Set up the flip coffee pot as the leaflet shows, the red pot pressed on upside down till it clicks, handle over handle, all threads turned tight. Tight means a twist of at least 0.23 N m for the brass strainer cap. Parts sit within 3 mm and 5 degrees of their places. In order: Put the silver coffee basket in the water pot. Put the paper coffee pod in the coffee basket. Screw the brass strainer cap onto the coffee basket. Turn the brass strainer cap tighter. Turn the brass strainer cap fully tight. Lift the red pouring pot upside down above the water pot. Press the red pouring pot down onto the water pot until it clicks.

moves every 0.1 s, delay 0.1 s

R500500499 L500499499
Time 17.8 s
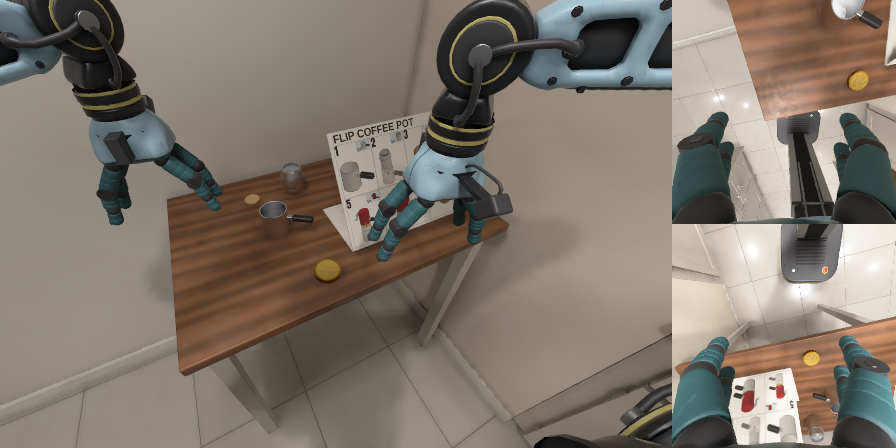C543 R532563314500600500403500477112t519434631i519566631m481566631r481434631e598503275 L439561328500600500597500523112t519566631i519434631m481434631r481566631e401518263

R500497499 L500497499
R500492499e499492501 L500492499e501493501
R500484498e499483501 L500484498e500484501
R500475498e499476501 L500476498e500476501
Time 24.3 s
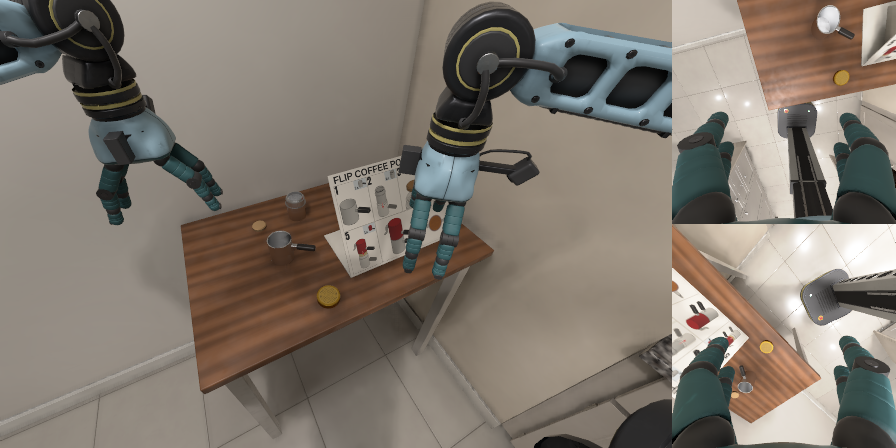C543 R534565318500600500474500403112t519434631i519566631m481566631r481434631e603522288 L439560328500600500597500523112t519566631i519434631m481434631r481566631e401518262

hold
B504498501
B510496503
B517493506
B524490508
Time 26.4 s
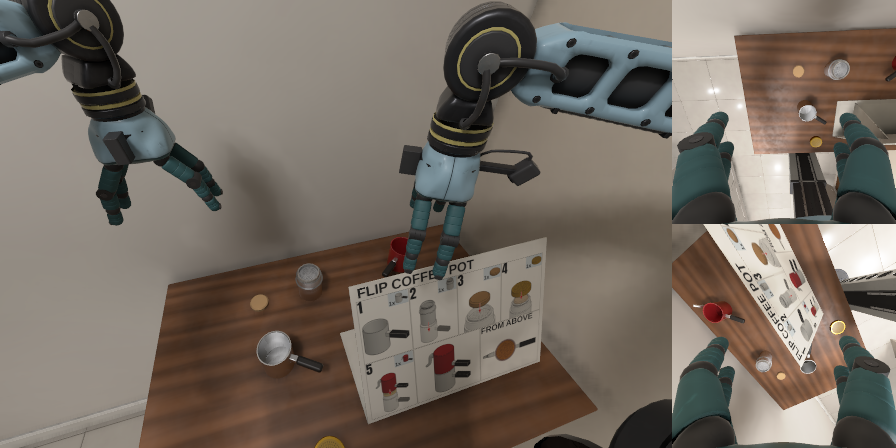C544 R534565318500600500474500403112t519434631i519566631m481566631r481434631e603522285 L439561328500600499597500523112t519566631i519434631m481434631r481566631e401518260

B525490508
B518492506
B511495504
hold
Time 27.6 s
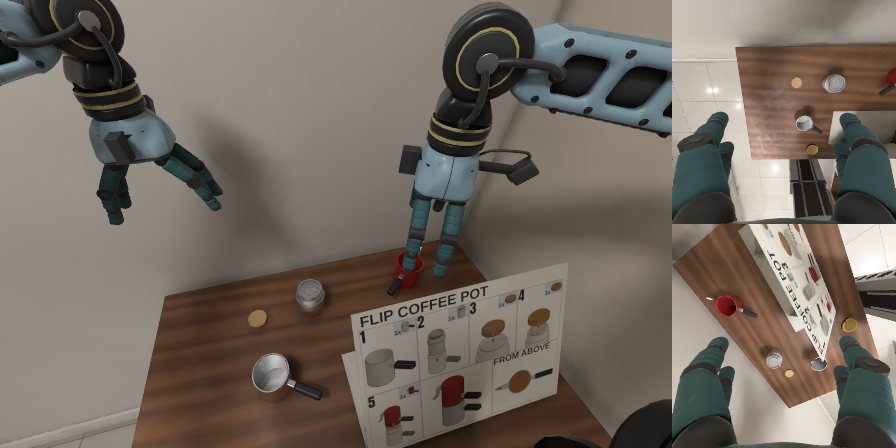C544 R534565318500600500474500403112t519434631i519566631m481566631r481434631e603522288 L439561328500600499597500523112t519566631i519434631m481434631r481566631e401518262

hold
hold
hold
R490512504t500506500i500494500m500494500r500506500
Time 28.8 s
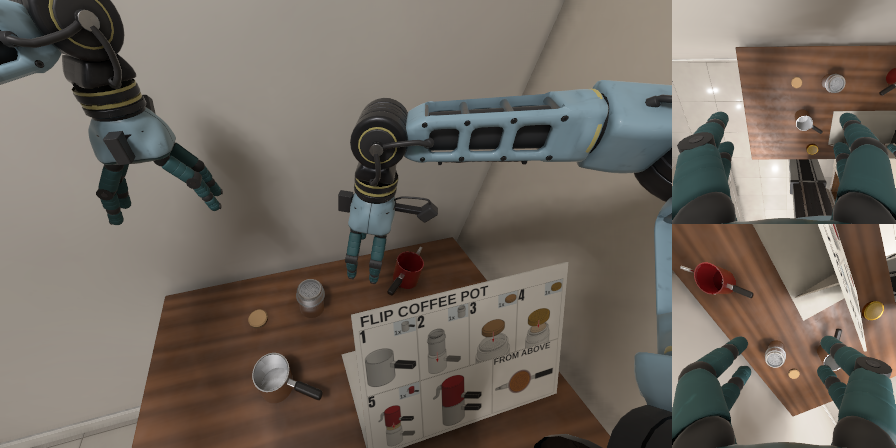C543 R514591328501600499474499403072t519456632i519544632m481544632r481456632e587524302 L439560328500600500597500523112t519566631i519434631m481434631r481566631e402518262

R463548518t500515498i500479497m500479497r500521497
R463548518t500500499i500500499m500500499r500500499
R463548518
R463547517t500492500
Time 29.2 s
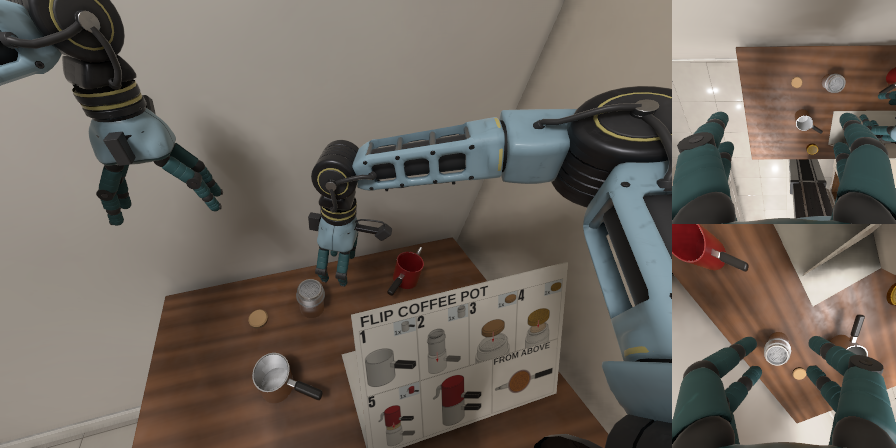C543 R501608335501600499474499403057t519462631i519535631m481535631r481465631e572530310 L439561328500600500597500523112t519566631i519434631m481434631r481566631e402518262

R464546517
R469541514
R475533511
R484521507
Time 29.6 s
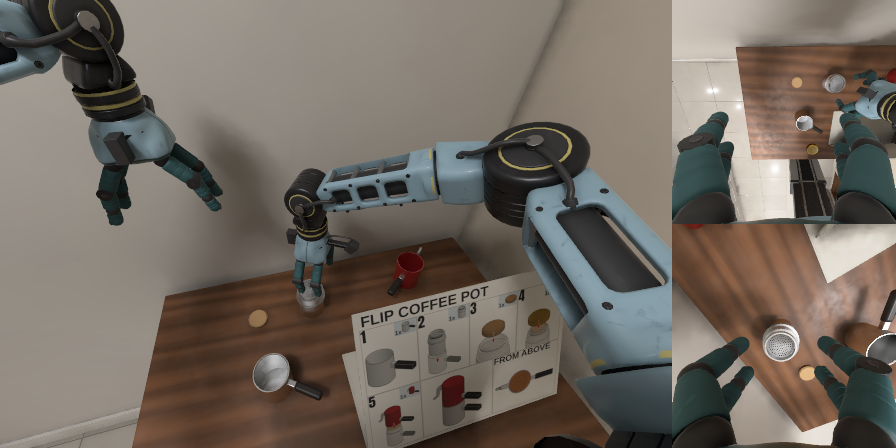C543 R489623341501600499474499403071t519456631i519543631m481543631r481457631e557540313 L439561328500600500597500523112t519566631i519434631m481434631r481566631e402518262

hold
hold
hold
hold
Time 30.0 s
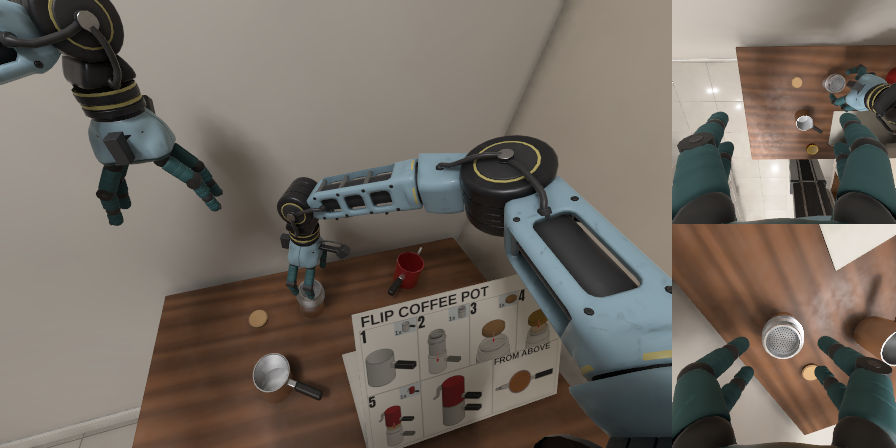C543 R486627342500600499474499403071t519456631i519543631m481543631r481457631e552544314 L439561328500600500597500523112t519566631i519434631m481434631r481566631e402518262

hold
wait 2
R502499500
hold
hold
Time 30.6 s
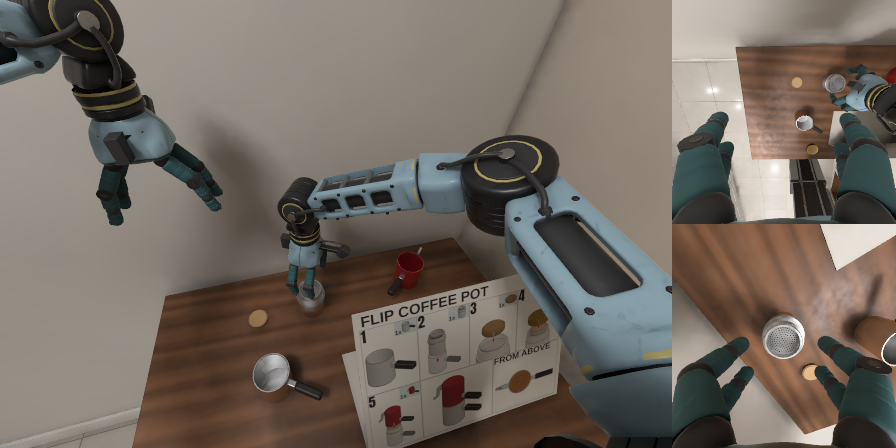C543 R487627342500600500474500403071t519456631i519543631m481543631r481457631e552544314 L439561328500600500597500523112t519566631i519434631m481434631r481566631e402518262

hold
hold
R498512499
R497525500
R497534500
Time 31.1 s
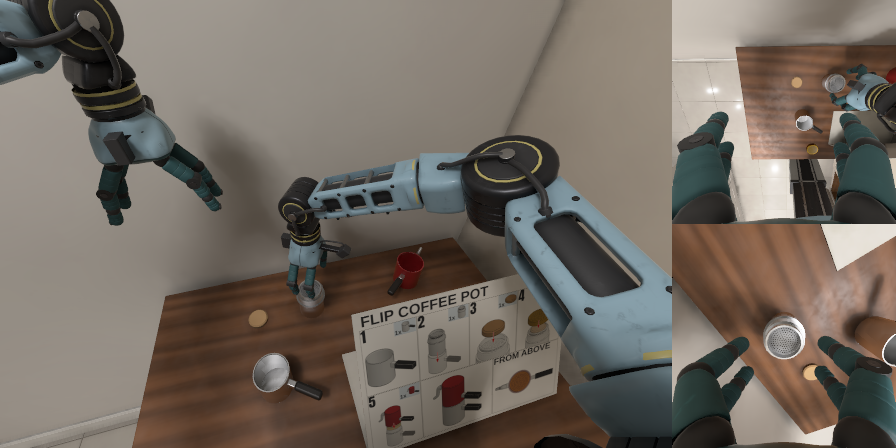C543 R486628343500600500474500403071t519456631i519543631m481543631r481457631e552544314 L439561328500600500597500523112t519566631i519434631m481434631r481566631e402518262

R499534500
R500529499
R501522499
R501513499
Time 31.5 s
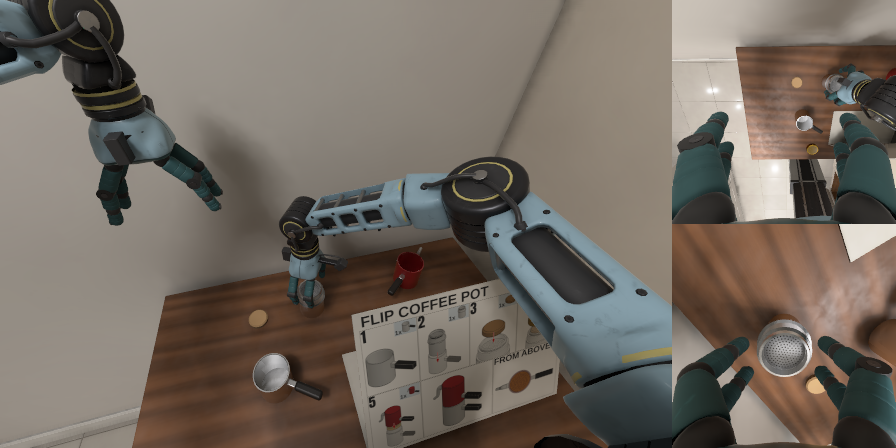C543 R486638343500600499474499403071t519456631i519543631m481543631r481457631e549551314 L439561328500600500597500523112t519566631i519434631m481434631r481566631e402518262

R501506499
hold
hold
hold
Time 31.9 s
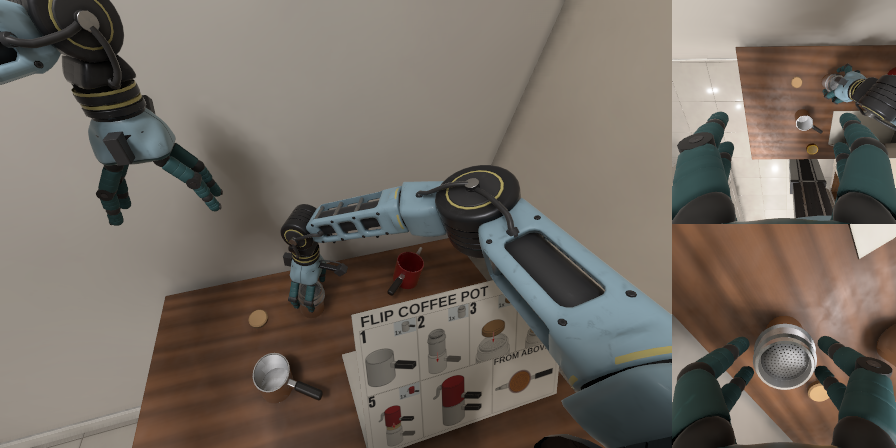C543 R486643343500600500474500403071t519456631i519543631m481543631r481457631e548553314 L439561328500600500597500523112t519566631i519434631m481434631r481566631e402518262

Rt500513500i500488500m500488500r500512500
hold
Rt500512500i500488500m500488500r500512500
Rt500508499i500486498m500486498r500514498
Rt500521494i500466489m500467489r500532489
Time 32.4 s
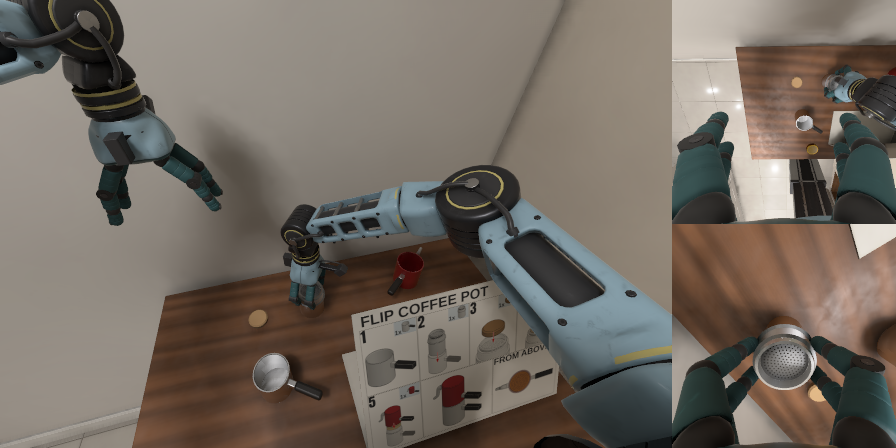C543 R486643343500600500474500403053t519466631i519535631m481534631r481467631e548553314 L439561328500600500597500523112t519566631i519434631m481434631r481566631e402518262

Rt500534487i500450475m500451476r500548476
Rt500534487i500451475m500452476r500547476
Rt499529490i500454479m500456479r500543480
Rt499526492i500458483m500460483r500538484
Rt499523493i500462485m500463485r500535486
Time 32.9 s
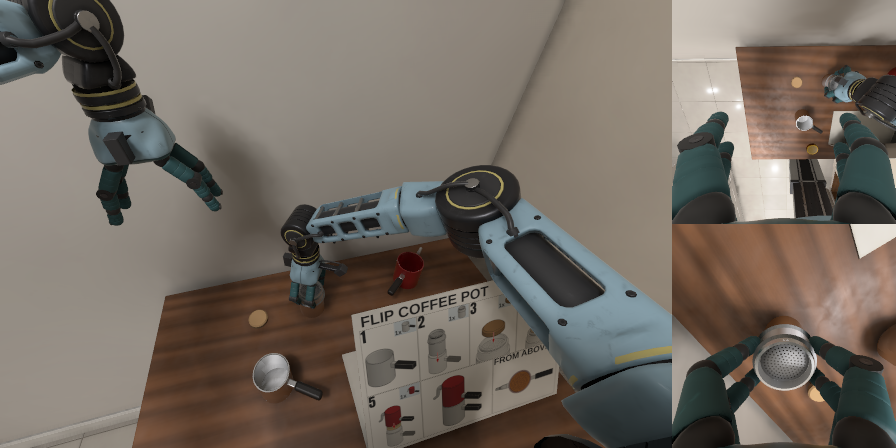C543 R486643343500600500474500403048t520469630i519533631m481532631r481470630e548553314 L439561328500600500597500523112t519566631i519434631m481434631r481566631e402518262

Rt499521494i500464487m500465487r500533488
Ri500466488m500467488r500531489
R501496498t499519495i500467489m500468489r500530490
R499483493r500529490
R496467485
R492457472r500530490e504470500
R488454461e501467498
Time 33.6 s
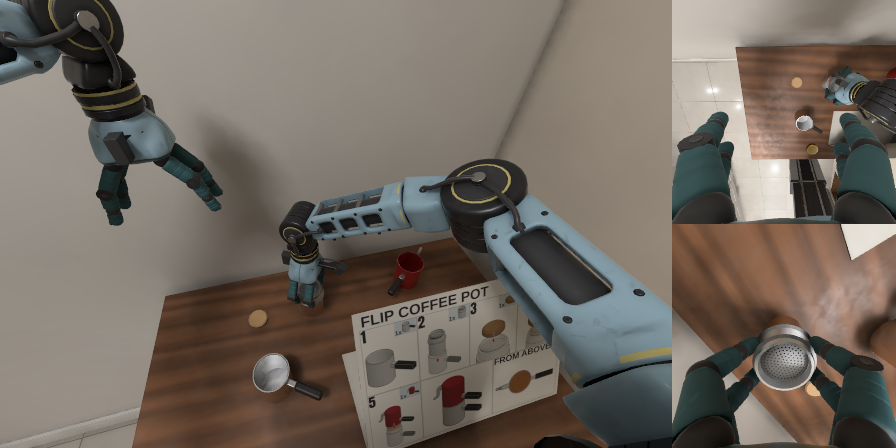C543 R485640342500600500474500403048t519468630i519533631m481532631r481469630e549550314 L439561328500600500597500523112t519566631i519434631m481434631r481566631e402518262

R485457452
R483461446t499521495i500466489m500467489r500531490
R482465443
R481469442
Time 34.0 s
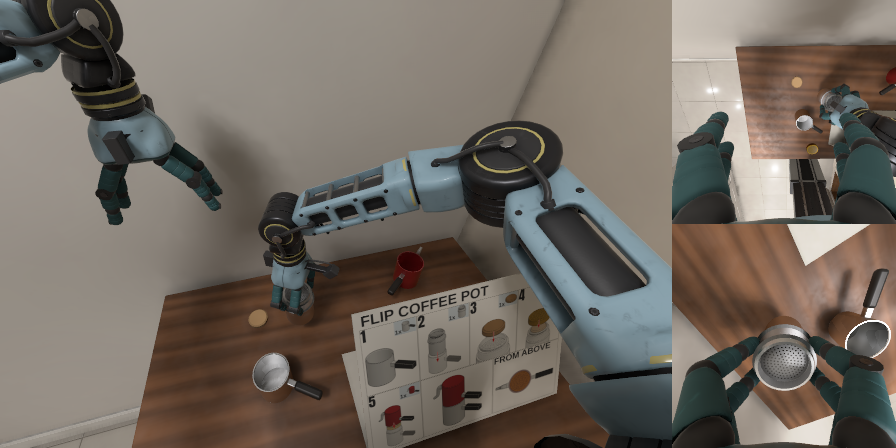C543 R480623327499600501474501403048t519468630i519533631m481532631r481469631e550538313 L439560328500600500597500523112t519566631i519434631m481434631r481566631e402518262

R481473440
R481480441
R484493449
R488506461
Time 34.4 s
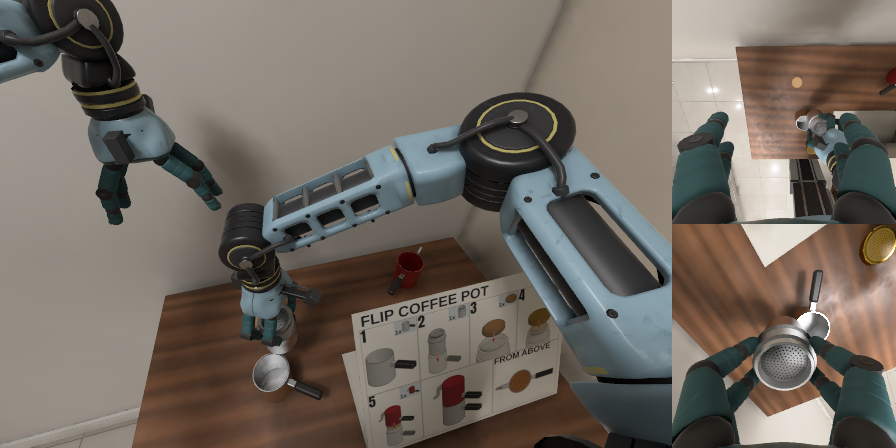C543 R473614307500600501474501403048t519468630i519533631m481532631r481469631e545531310 L439560328500600500597500523112t519566631i519434631m481434631r481566631e402518262

R494509477
hold
hold
hold
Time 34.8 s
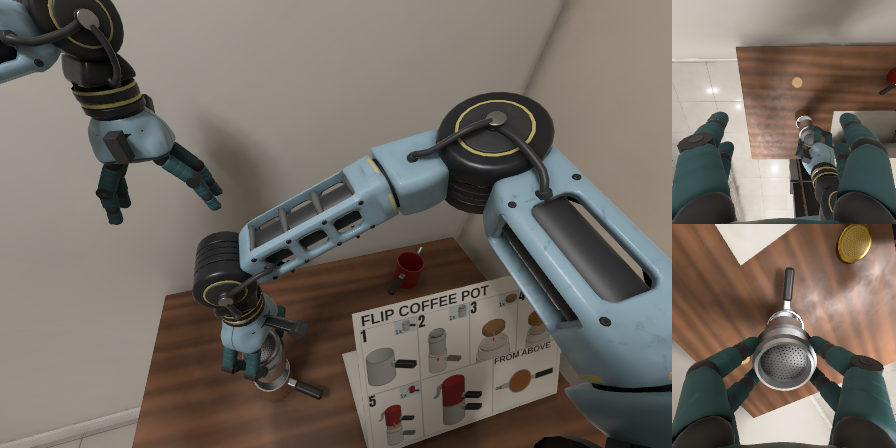C543 R470615297500600500474500403048t519468630i519533631m481532631r481469631e540531309 L439560328500600500597500523112t519566631i519434631m481434631r481566631e402518262

hold
hold
R500506498
R500513497
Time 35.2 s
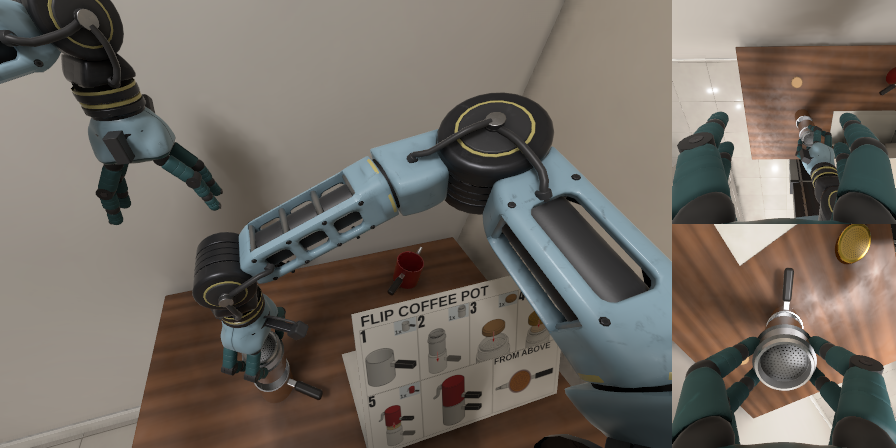C543 R470616297500600500474500403048t519468630i519533631m481532631r481469631e539531309 L439560328500600500597500523112t519566631i519434631m481434631r481566631e402518262

R500517497
R501517498
R501513499
R502509499
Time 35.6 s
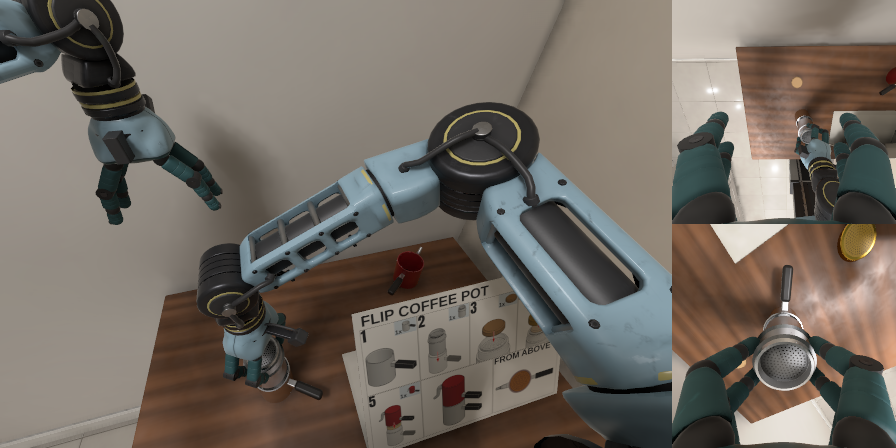C543 R469620296500600500474500403048t519468630i519533631m481532631r481469631e538534309 L439560328500600500597500523112t519566631i519434631m481434631r481566631e402518262

R501506499
R501505499
hold
hold
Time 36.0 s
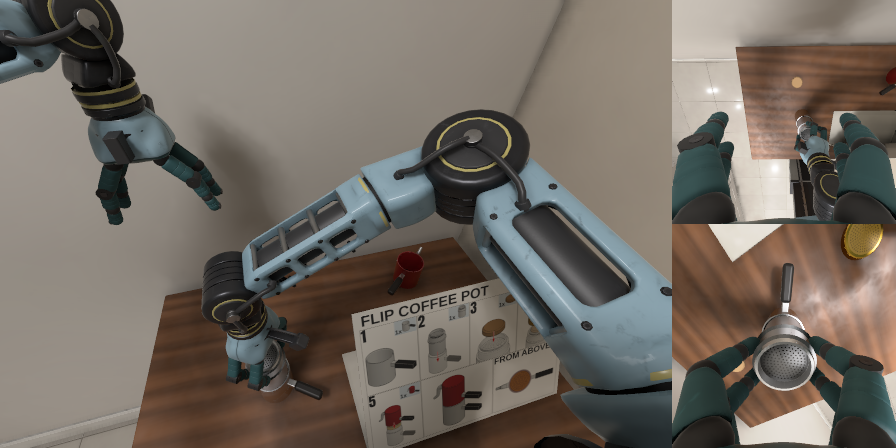C543 R469624296500600500474500403048t519468630i519533631m481532631r481469631e537535309 L439560328500600500597500523112t519566631i519434631m481434631r481566631e402518262

hold
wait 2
R501511499
R501523499
R501531499
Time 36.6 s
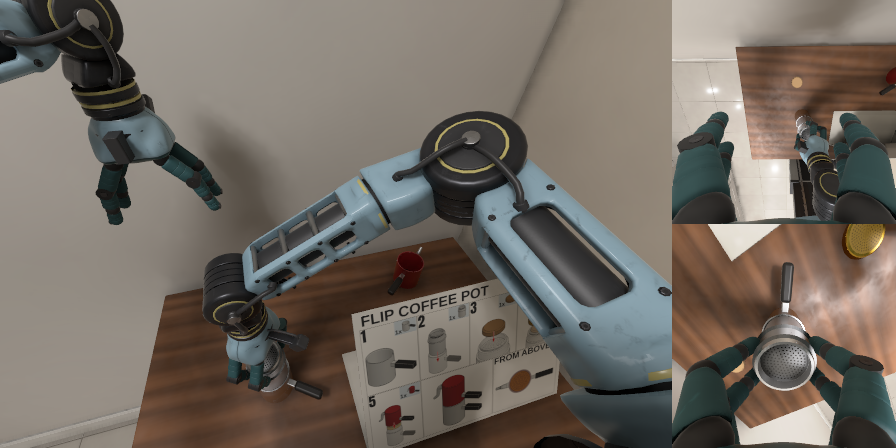C543 R469625296500600500474500403048t519468630i519533631m481532631r481469631e537536310 L439560328500600500597500523112t519566631i519434631m481434631r481566631e402518262

R501531499
R502525499
R502517499
hold
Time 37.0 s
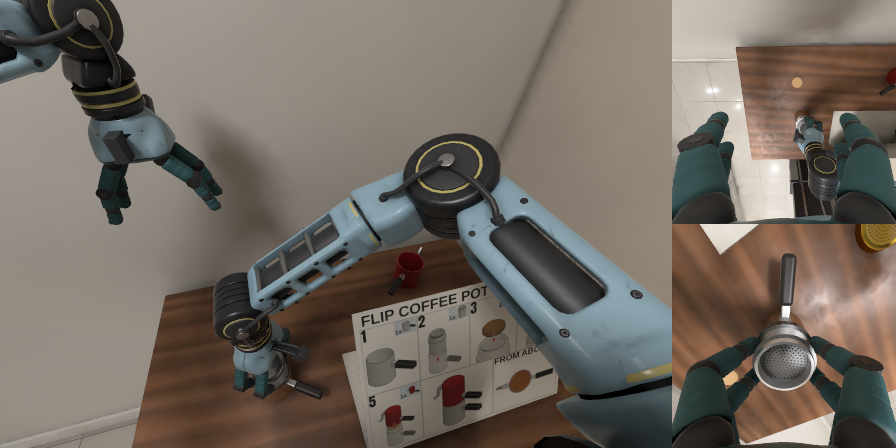C543 R469636296500600500474500403048t519468630i519533631m481532631r481469631e534542310 L439560328500600500597500523112t519566631i519434631m481434631r481566631e402518262

R501503499
hold
R501500499
hold
hold
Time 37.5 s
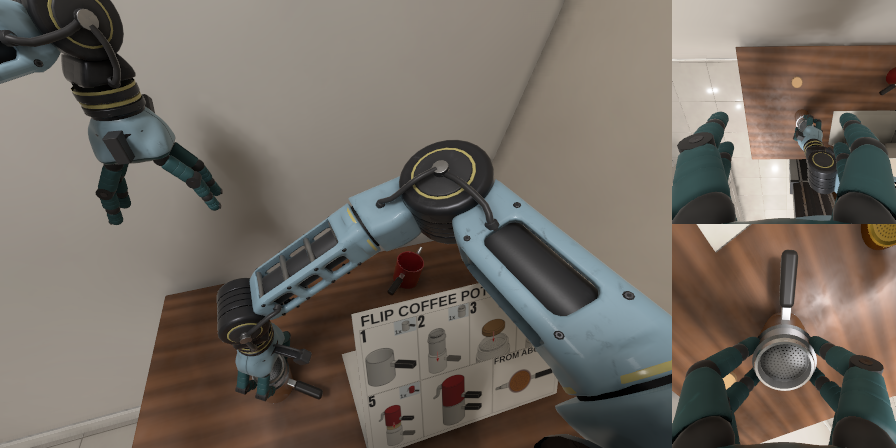C543 R469638296500600500474500403048t519468630i519533631m481532631r481469631e534543310 L439560328500600500597500523112t519566631i519434631m481434631r481566631e402518262

Rt500510498i500482496m500483496r500516496
Rt500501500i500499500m500501500r500499500
Rt500498500i500502500m500502500r500498500
Rt500496500i500504500m500504500r500496500
Rt500493500i500507500m500507500r500493500
Rt500493500i500507500m500507500r500492500
R501500499t500496500i500504500m500505500r500494500
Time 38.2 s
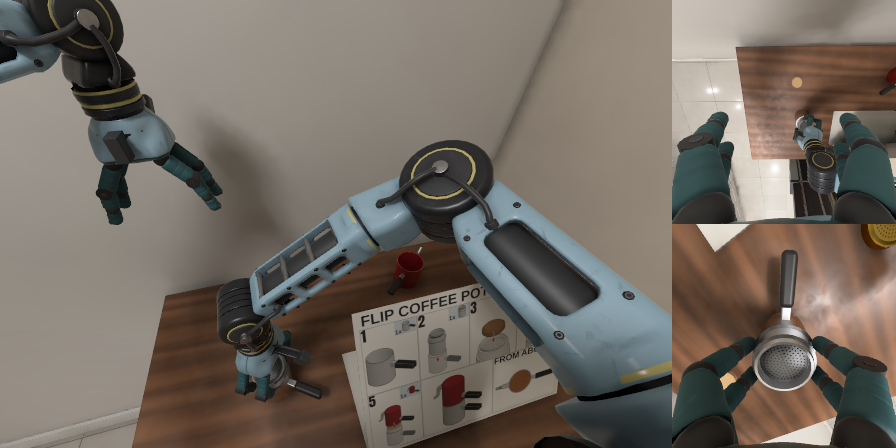C543 R469638296500600500474500403060t519462630i519538631m481537631r481464631e534543310 L439560328500600500597500523112t519566631i519434631m481434631r481566631e402518262

Ri500501500m500502500r500497500
Rt500500501
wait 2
R503482501 L504517500t500488500i500512500m500512500r500488500
R507465505 L508536502
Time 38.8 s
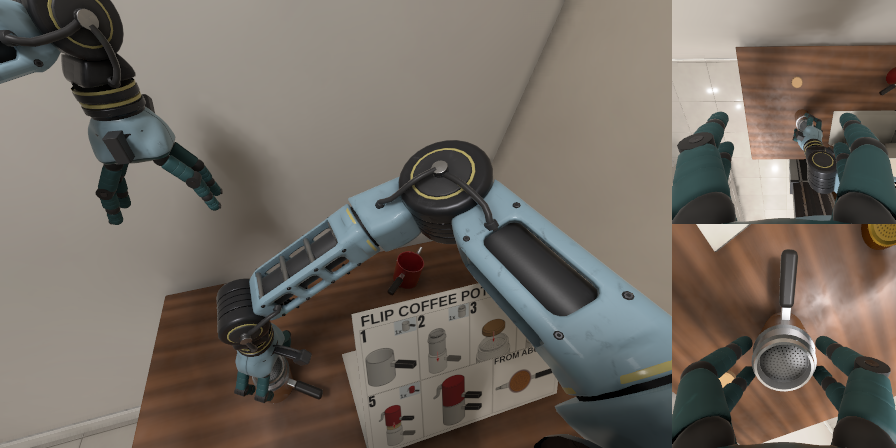C543 R469638296500600500474500403065t519460631i519541631m481540631r481460631e534543310 L439560328500600500597500523112t519566631i519434631m481434631r481566631e402518262

R513450511 L510553503t500489500i500511500m500511500r500489500
R519445518 L512560504t500489499i500510499m500510499r500490499
R525445523e536469501 L512564504t500489500i500511500m500511500r500489500e500521512
R529448528e540473500 L513565504t500489500i500511500m500511500r500489500
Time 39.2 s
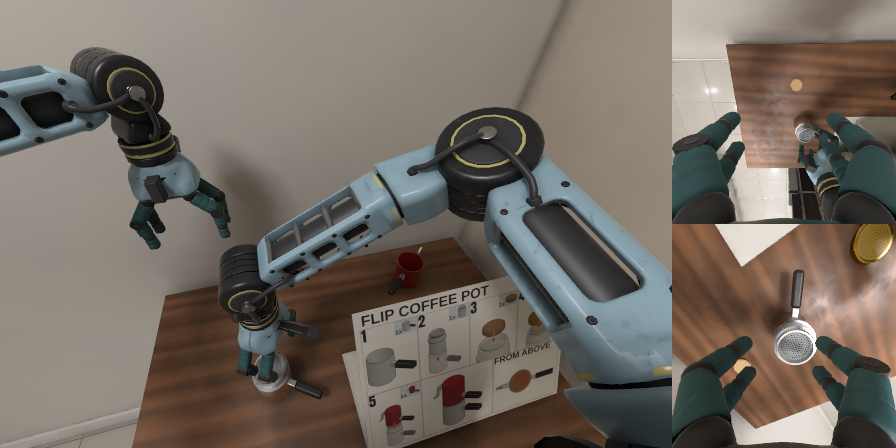C543 R474621301499600500474500403065t519460631i519541631m481540631r481460631e541535311 L442579330500600499597500523086t519550631i519448631m481448631r481552631e401523265

R535460534500500499500 L512565503t500488500i500512500m500512500r500488500
R540474539 L512565503t500488500i500511500m500511500r500488500
R544495542 L512565503t500495500i500511500m500511500r500489500
R545512542 L511565504t500495500i500505500m500505500r500495500
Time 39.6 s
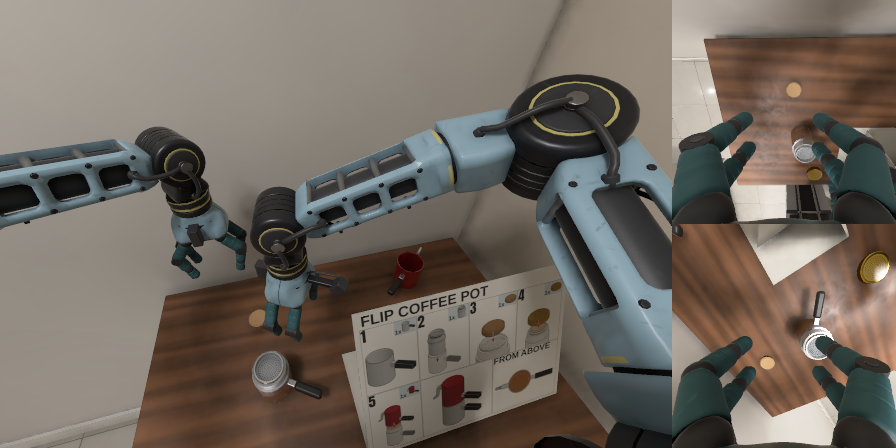C543 R485609313499600500474500403065t519460631i519541631m481540631r481460631e556528311 L446602331500600499597500523059t519536631i519461631m481461631r481539631e402531270

R542526540 L511565504t500498500i500504500m500504500r500496500
R539534537 L510565503t500492499i500510499m500510499r500490499
R532535531 L510564503t500499500i500501500m500501500r500499500
R525530523 L508563502i500501500m500501500r500500499e517531513
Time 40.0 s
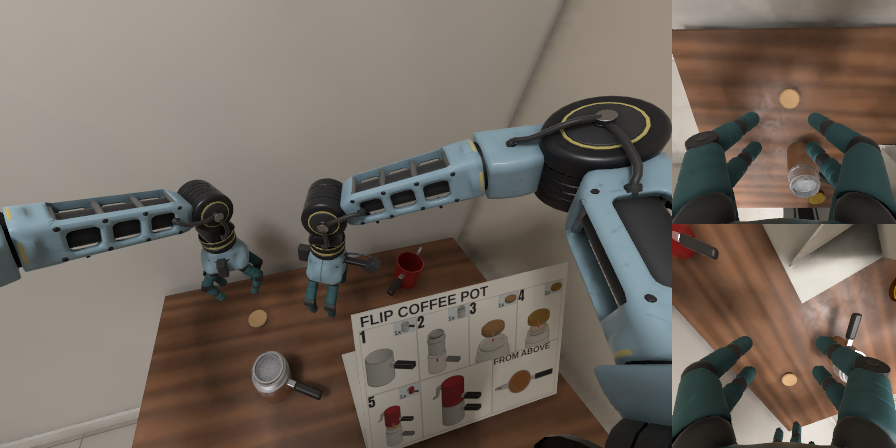C543 R498616325500600500474499403065t519460631i519541631m481540631r481460631e568533311 L449622333500600499597501523050t519533631i519467631m481467631r481533631e405542275

R516519514 L507555502i500497500m500497500r500503500
R508509505 L505545501
L503528500
R500500499
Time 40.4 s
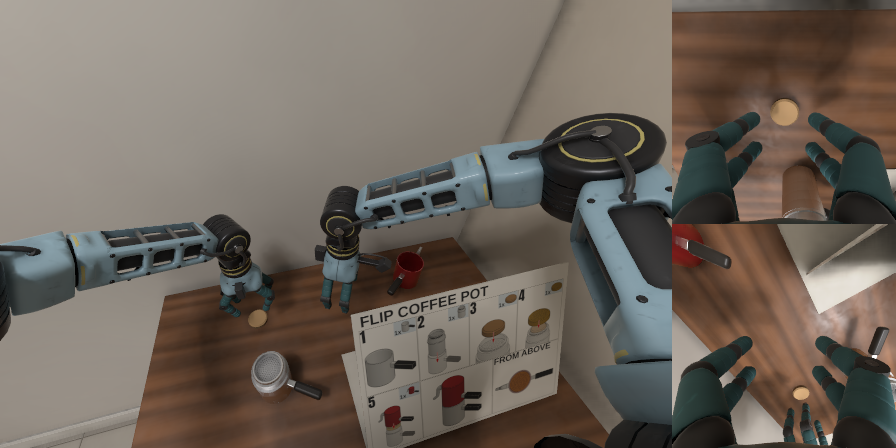C544 R505624332500600500474500403065t519460631i519541631m481540631r481460631e571537311 L451643334500600499597500523049t519533631i519467631m481467631r481533631e411552279

hold
hold
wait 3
L500499498
hold
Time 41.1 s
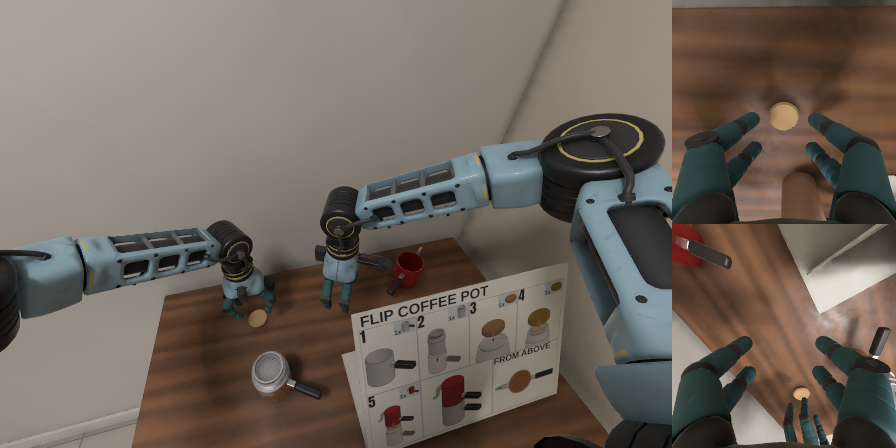C543 R505624332500600500474500403065t519460631i519541631m481540631r481460631e571537312 L452645334500600500597500523050t519533631i519467631m481467631r481533631e412553279

hold
L500499498
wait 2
L500510498
L500521498
L500528498
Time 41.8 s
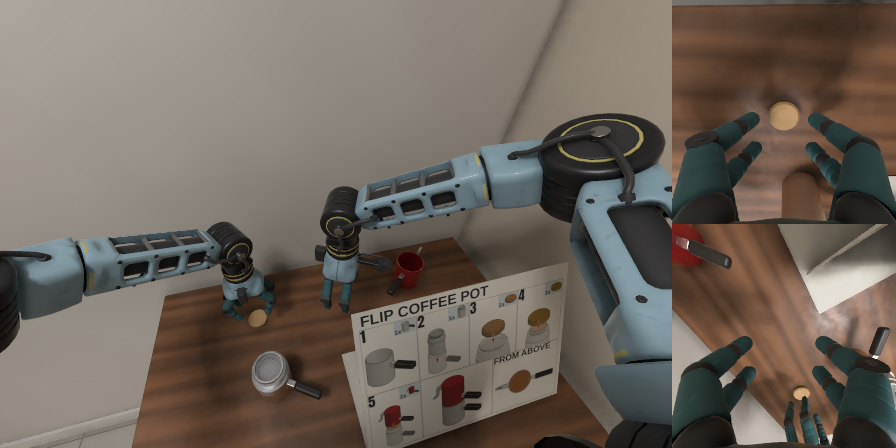C543 R505624332500600500474500403065t519460631i519541631m481540631r481460631e571537312 L452645334500600500597500523050t519533631i519467631m481467631r481533631e412554279

L501528498
L501524498
L500519498
L500511498
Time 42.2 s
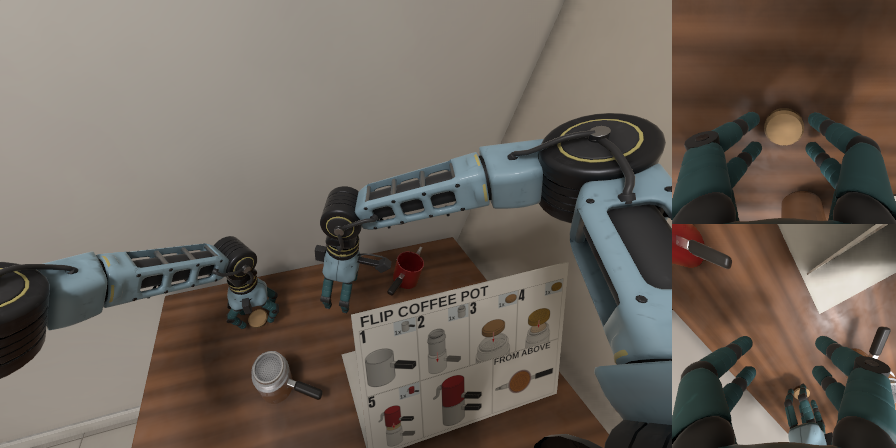C543 R505624332500600500474500403065t519460631i519541631m481540631r481460631e571537312 L452655333500600499597500523050t519533631i519467631m481467631r481533631e414560280

L500505498
hold
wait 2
Lt500495500i500510500m500510500r500490500
hold
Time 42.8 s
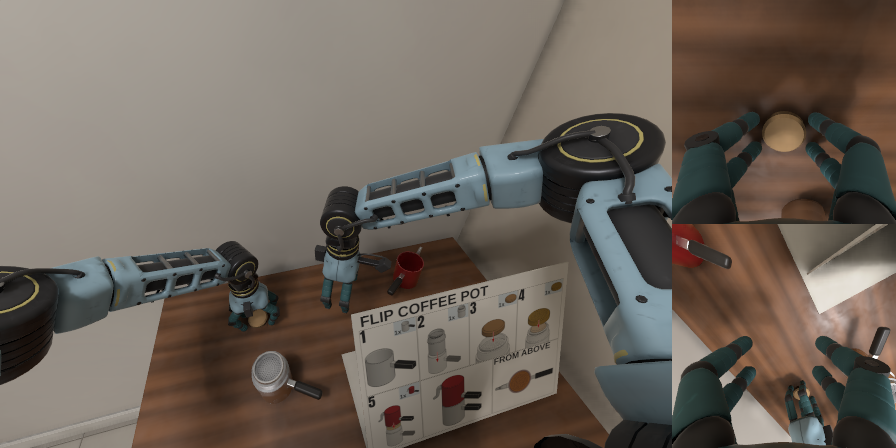C543 R505624332500600500474500403065t519460631i519541631m481540631r481460631e571537312 L452658333500600500597500523050t519533631i519467631m481467631r481533631e415562280

Lt500495500i500505500m500505500r500495500
Lt500495500i500505500m500505500r500496500
Lt500495500
Lt500492498i500514497m500514497r500487497
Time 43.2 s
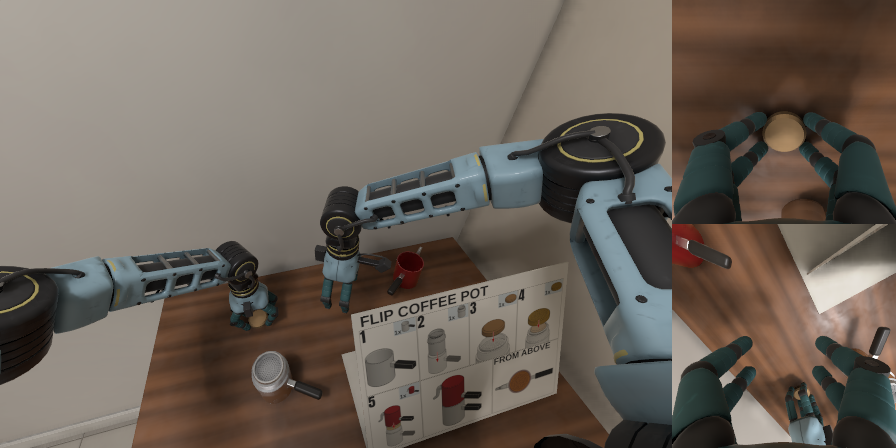C543 R505624332500600500474500403065t519460631i519541631m481540631r481460631e571537312 L452658333500600500597500523037t519527631i519474631m481474631r481526631e415562280

Lt500484494i500526490m500526490r500474490
Lm500524490
Lt500492498i500515495m500514495r500485495
Lt500494499i500512496m500511496r500488496
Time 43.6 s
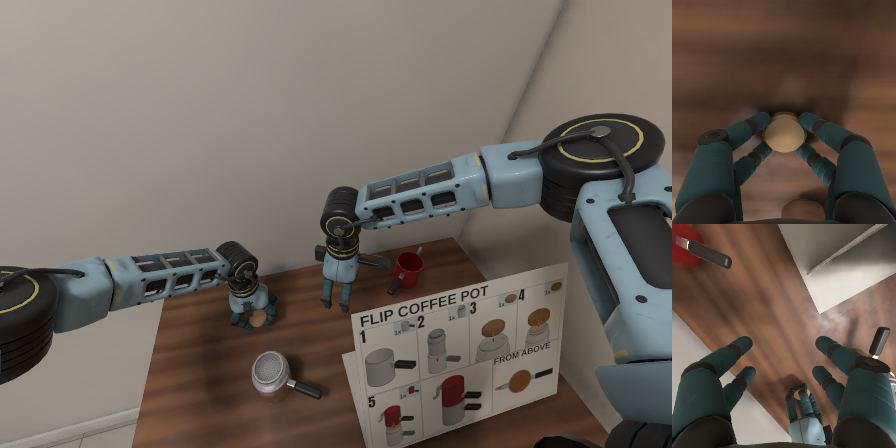C543 R505624332500600500474500403065t519460631i519541631m481540631r481460631e571537312 L452658333500600500597500523029t519523630i519478631m481479631r481522631e415562280

Lt499495499m500510497
Li500511497r500488497
Li500510497m500509497
Lr500489497
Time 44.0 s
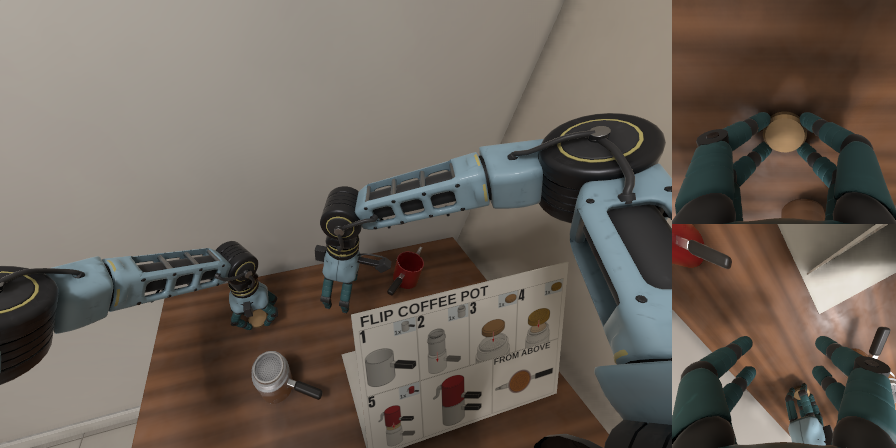C543 R505624332500600500474500403065t519460631i519541631m481540631r481460631e571537312 L452658333500600500597500523030t519524630i519478631m481479631r481523631e415562280

L500496498m500510497
L501482496
L503464493
L506450486i500511497m500511497r500488497
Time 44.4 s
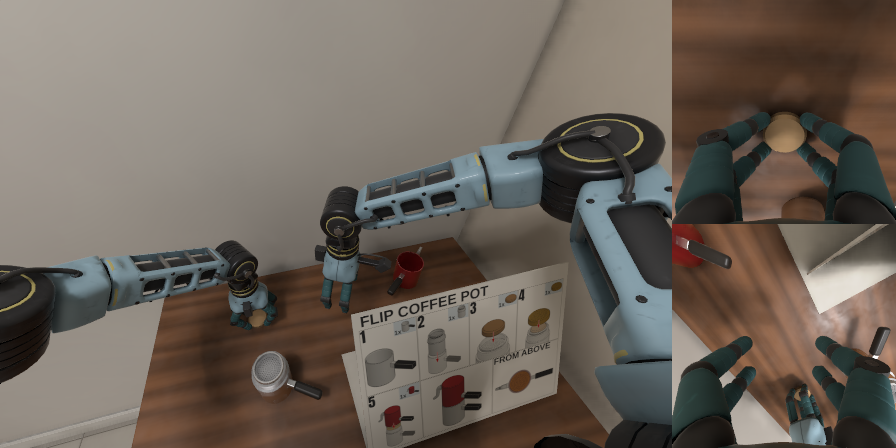C543 R505624332500600500474500403065t519460631i519541631m481540631r481460631e571537312 L452656333500600500597500523030t519524630i519478631m481478631r481522631e414560280

L510444477t500492498i500513496m500513496r500486496
L514446467t500491498i500515495m500515495r500485495e483462490
L518450460
L521456453t500492498i500514495m500514495r500486495
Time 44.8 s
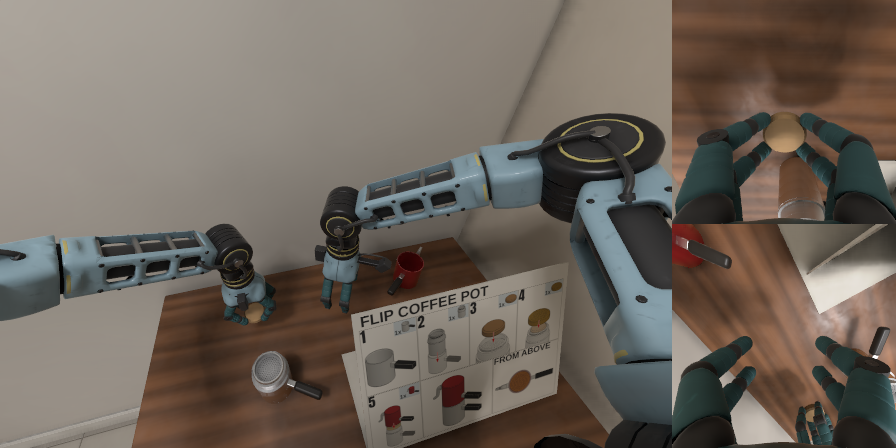C543 R505624332500600500474500403065t519460631i519541631m481540631r481460631e571537312 L455639326500600501597500523029t519524630i519479631m481479631r481521631e408548277

L524461449t500493498i500512496m500513496r500488496
L525467446t500494498i500511496m500512496
L525474447i500511497m500511497r500489497
L521490454
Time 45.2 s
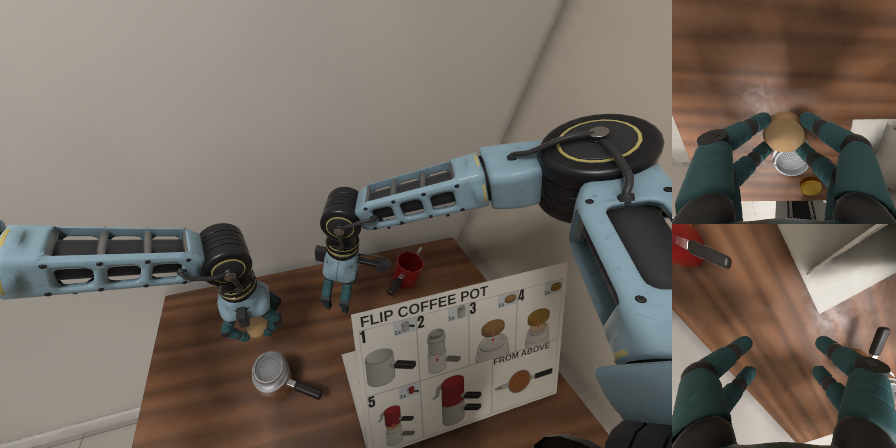C543 R505625332500600500474500403065t519460631i519541631m481540631r481460631e571537312 L463625310500600501597500523029t519524630i519479630m481479630r481521630e403538273

L516504465t499492498i500513496m500513496r500487496e506496503
L510509478t499491498i500515495m500515495r500485495
Lt499492498i500513495m500514495r500487495
Lt500495499i500509497m500510497r500491497
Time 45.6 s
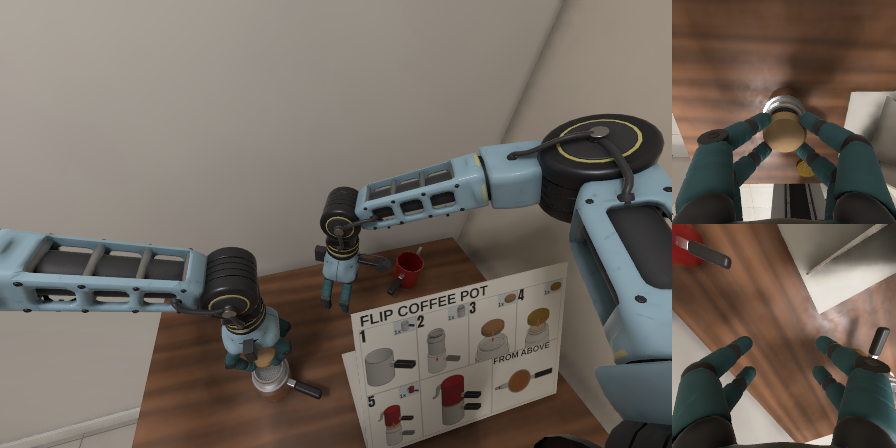C543 R505624332500600500474500403065t519460631i519541631m481540631r481460631e571537312 L469623297500600500597500523028t519524630i519479630m481479631r481521631e404535273

hold
hold
Lt499493499i500511497m500511497r500490497
L500503499r500489497
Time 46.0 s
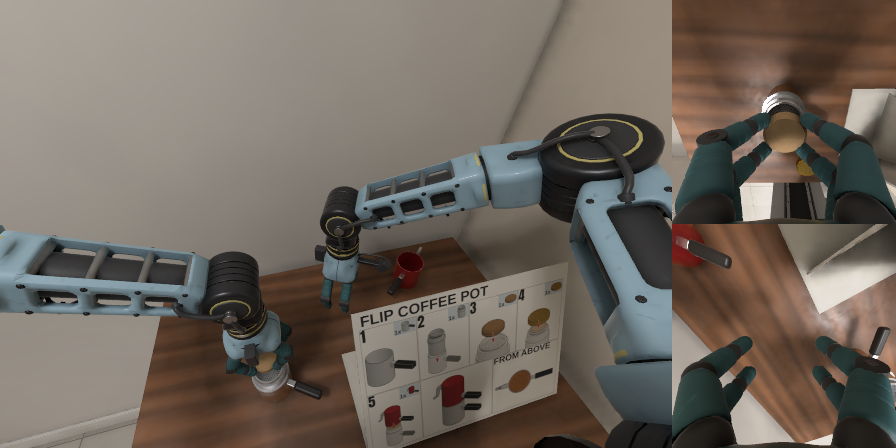C543 R505624332500600500474500403065t519460631i519541631m481540631r481460631e571537312 L469624296500600500597500523030t519524630i519479630m481479630r481521630e405535273

L499509498t499493498
L499515497t500493498
L499517497t500494498i500510497m500510497r500490497
L499514498m500509497r500491497
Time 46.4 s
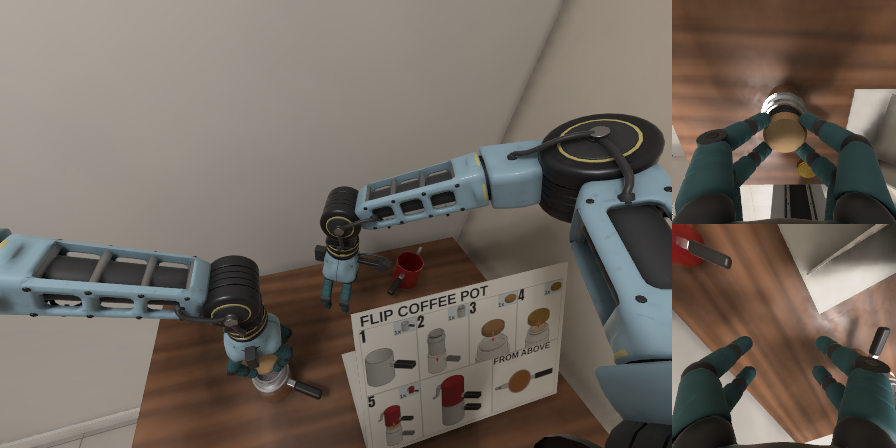C543 R505624332500600500474500403065t519460631i519541631m481540631r481460631e571537312 L469626296500600500597500523030t518524631i519478631m481479630r481521630e405537274

L500509499
L500505499m500510497r500489497
L500503499t500493498i500513496m500512496r500487496
L500502499t500492498i501514495m501513496r501485495
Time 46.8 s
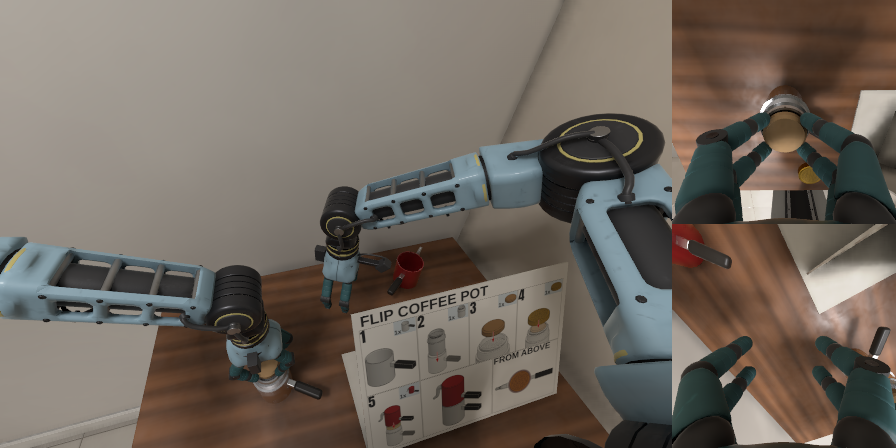C543 R505624332500600500474500403065t519460631i519541631m481540631r481460631e571537312 L469631296500600500597500523030t519524630i519478631m481479630r481523631e405539275

hold
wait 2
Lt500496499i500507498m500506498r500492498
Lt500501500i500500501m500500499r500501500
Lt500502500i500498500m500498500r500502500
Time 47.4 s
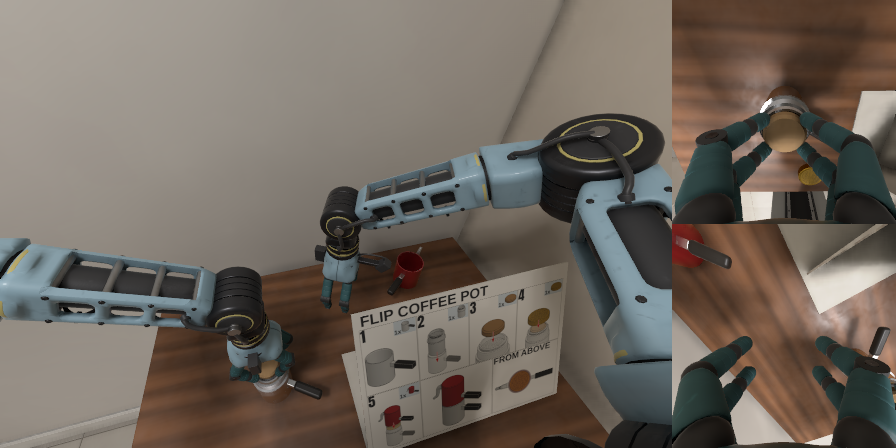C543 R505624332500600500474500403065t519460631i519541631m481540631r481460631e571537312 L469631296500600500597500523030t519524630i519478630m481479630r481523631e405539275

L500500499t500504500i500496500m500496500r500504500
Lt500504500r500503500
hold
Lt500501500i500497500m500496500r500503500
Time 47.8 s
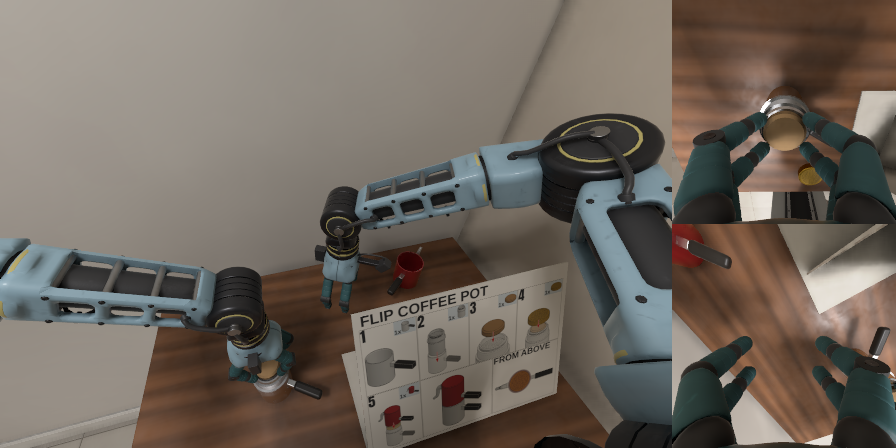C543 R505624332500600500474500403065t519460631i519541631m481540631r481460631e571537312 L469631296500600500597500523037t519527630i519474631m481476630r481526631e405539275

hold
Lt499501500m500496500
Lt499501501i500498500
hold
Lr500501500
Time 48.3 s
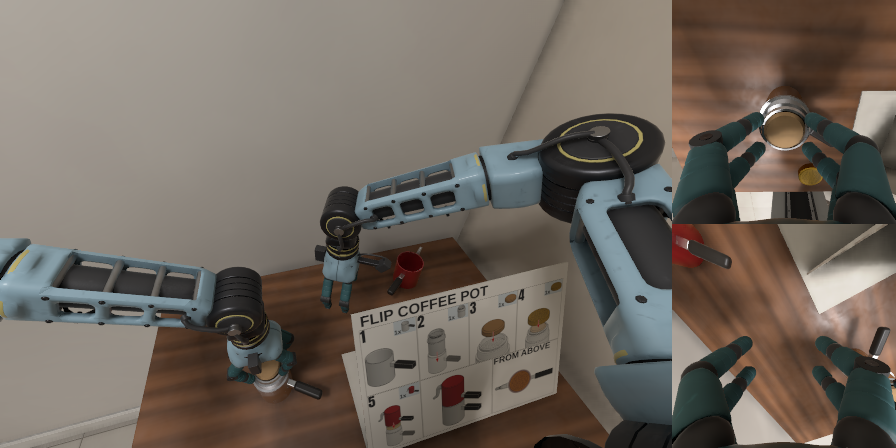C543 R505624332500600500474500403065t519460631i519541631m481540631r481460631e571537312 L469631296500600500597500523043t519530631i519471631m481471630r481529631e405539275

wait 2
R497499511 L500483498m500500501
R494500524 L500468498
R491500536 L500459499
R491500540 L500462499500500500500
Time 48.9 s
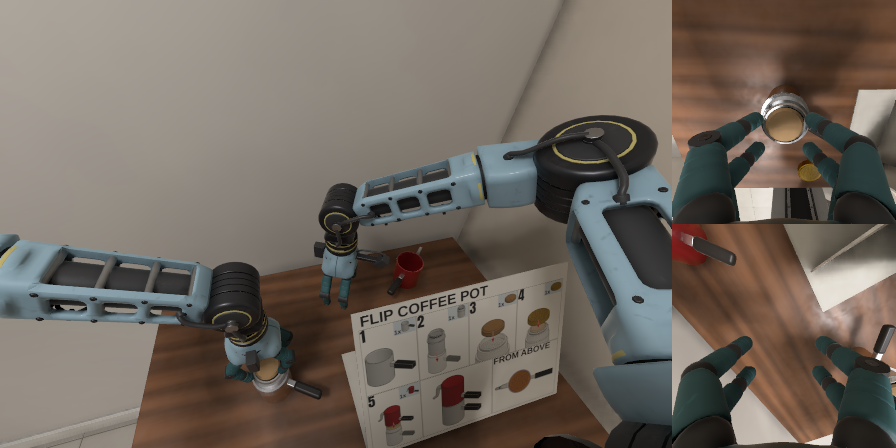C543 R504624336500600500474500403065t519460631i519541631m481540631r481460631e569538312 L469627296500600500597500523043t518530631i519471631m481470631r481529631e404537274

R491500538 L500473499
R493499532
R496499520
hold
